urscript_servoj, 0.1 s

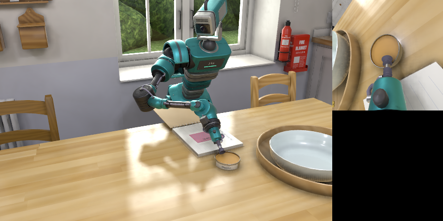R joints 91 45 -57 90 -149 57 71, 641 -209 30, 81 -3 -58, -27 -91 -33, 40. Torso joints 300. Camera 1495 -713 606, -87 30 -38, 33 94 -2
servoj([1.5831, 0.7867, -0.9862, 1.5690, -2.6089, 0.9979, 1.2367])
rq_move(0)
set_torso([0.300])

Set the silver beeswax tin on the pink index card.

servoj([1.5853, 0.7957, -0.9807, 1.5870, -2.5940, 1.0138, 1.2361])
